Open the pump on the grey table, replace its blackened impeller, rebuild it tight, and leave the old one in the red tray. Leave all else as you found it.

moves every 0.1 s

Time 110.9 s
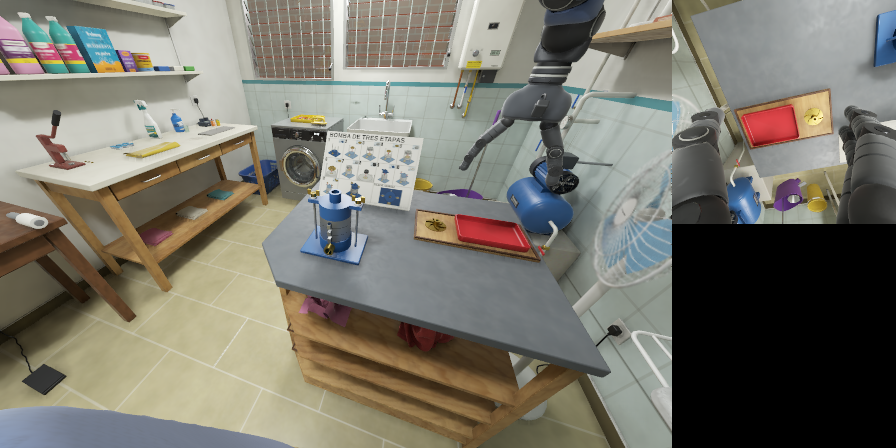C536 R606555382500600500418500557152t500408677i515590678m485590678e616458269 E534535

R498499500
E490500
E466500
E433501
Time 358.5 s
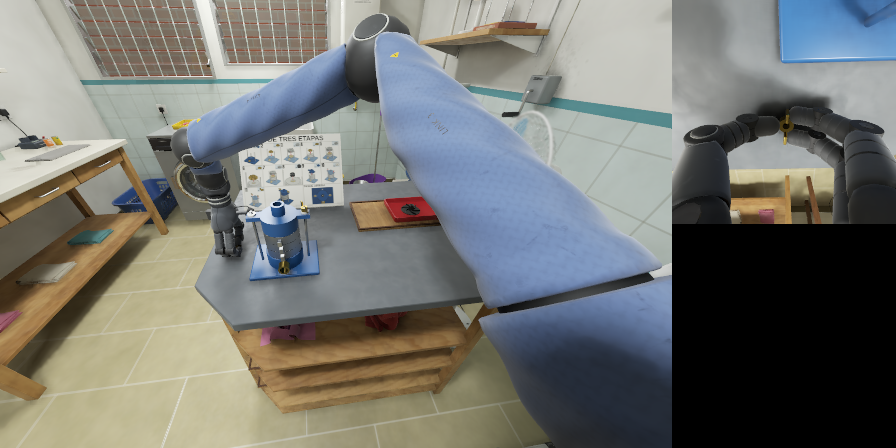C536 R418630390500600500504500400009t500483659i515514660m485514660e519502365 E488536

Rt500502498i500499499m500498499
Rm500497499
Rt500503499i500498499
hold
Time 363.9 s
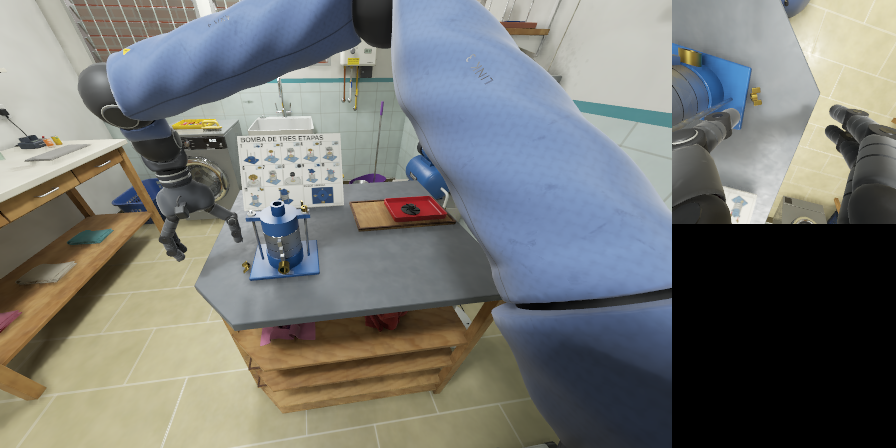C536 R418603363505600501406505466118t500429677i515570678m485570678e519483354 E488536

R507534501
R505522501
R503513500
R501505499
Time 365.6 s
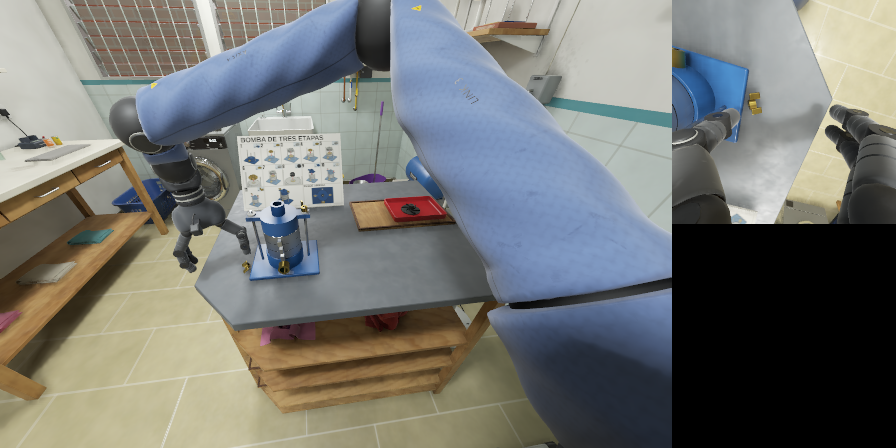C536 R420612364505600501406505466118t500429677i515570678m485570678e520490360 E488536

R502510497500496500500e500503502
R502516497500494501500
R503518497500493501500
R503516497500495500500
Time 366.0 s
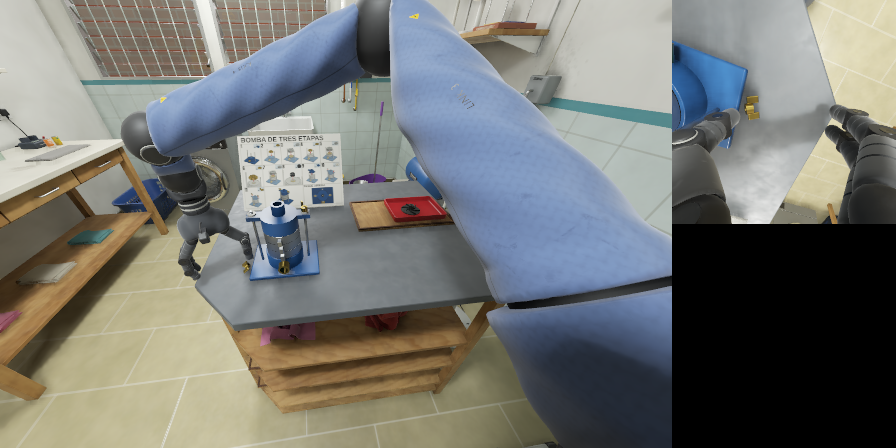C536 R421619363504600501409504459118t500429677i515570678m485570678e521493361 E488536

R501511498
R498507498
R495504497
R493502496
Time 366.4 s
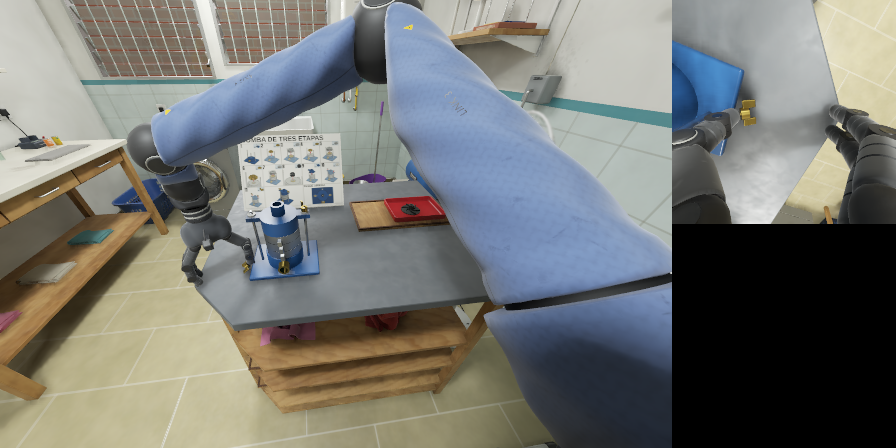C536 R421623362504600502410504457119t500429676i515570678m485570678e519495362 E488536

R493502496
R493502496
R493502495t500503501
R492502495t500504501
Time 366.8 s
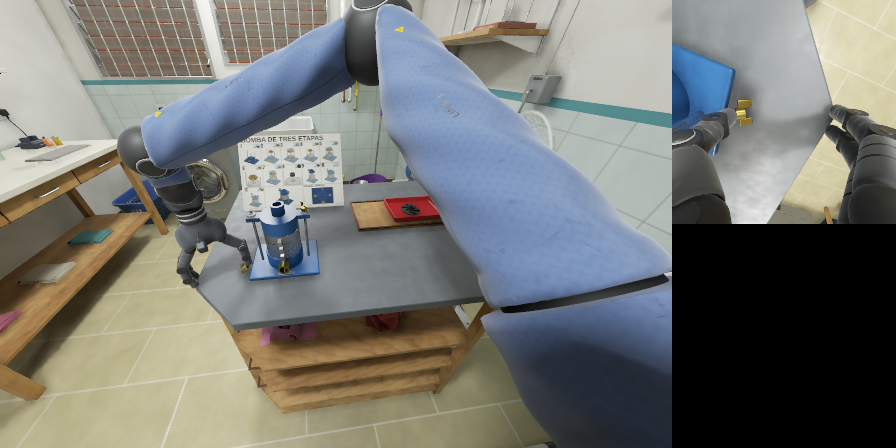C536 R418623361505600502410505457121t500426676i515570678m485570678e516495361 E488536

R492502495t500504501
R493500496t500501500
R493499496
R493499496
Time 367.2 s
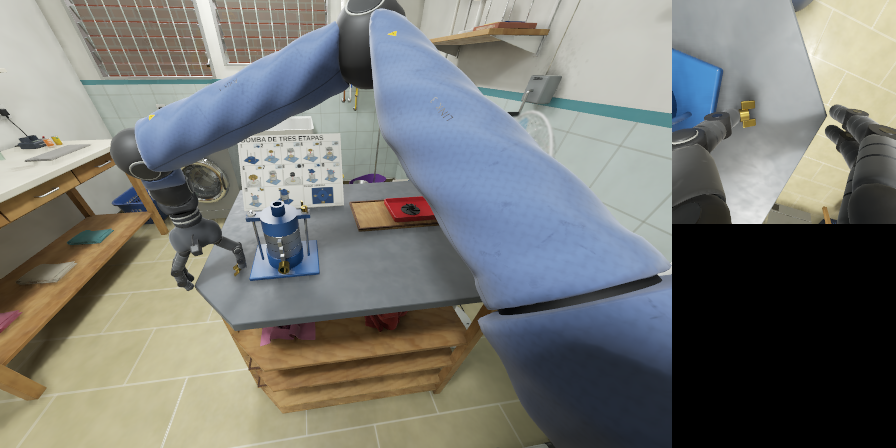C536 R416624360504600502410504457118t500429677i515570678m485570678e514497361 E488536

R494499497
R497499498e498498498
Re499499499
hold
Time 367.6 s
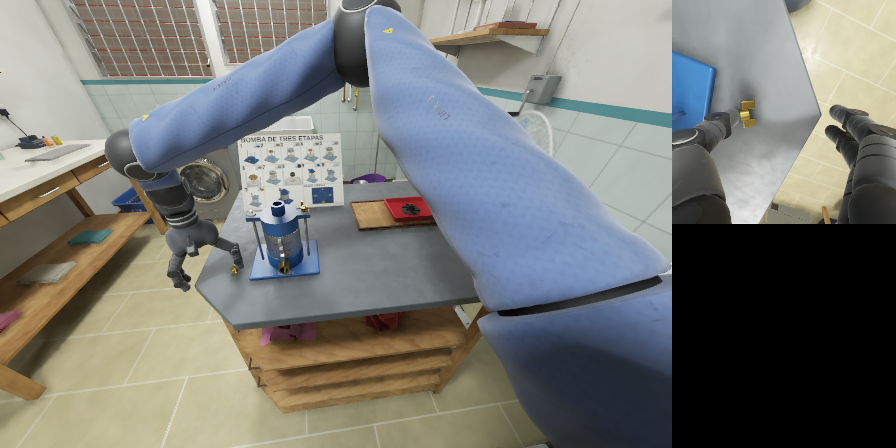C536 R414624359504600502410504457118t500429677i515570678m485570678e512496360 E488536

hold
hold
hold
hold
R497499497
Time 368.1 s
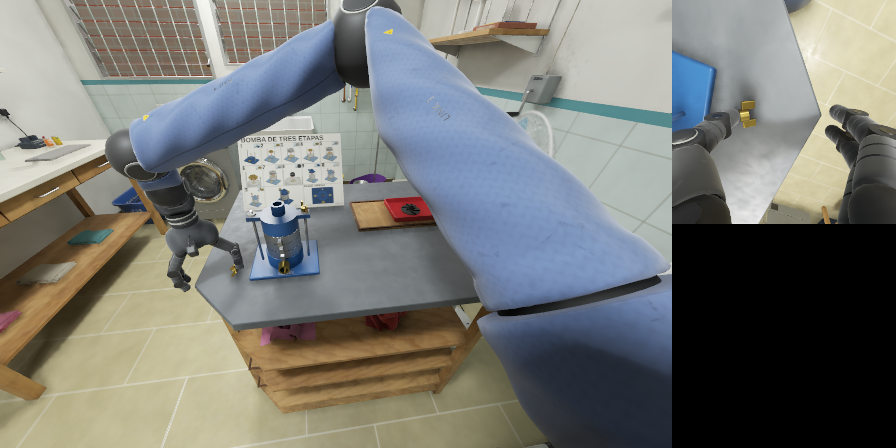C536 R414624359504600502410504457118t500429677i515570678m485570678e512496360 E488536

R494499495
R491499495
R491499495
R491499494
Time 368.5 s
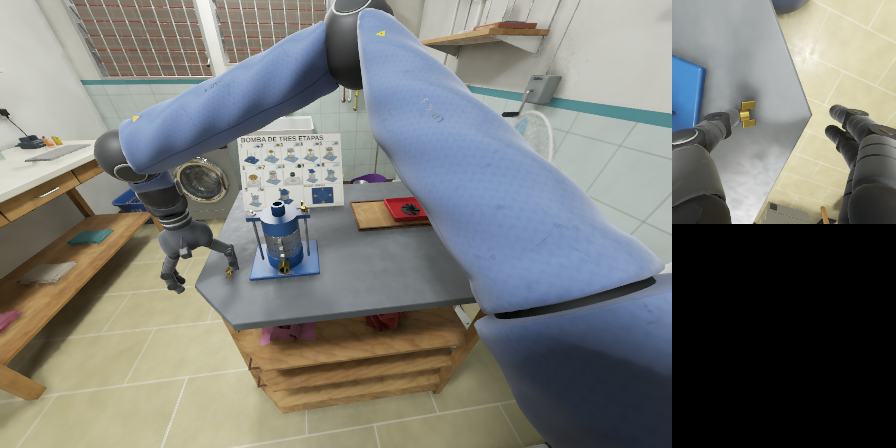C536 R410624357504600502410504457118t500429677i515570678m485570678e510497359 E488536

R491499494
R491499494
R491499495
R492499495
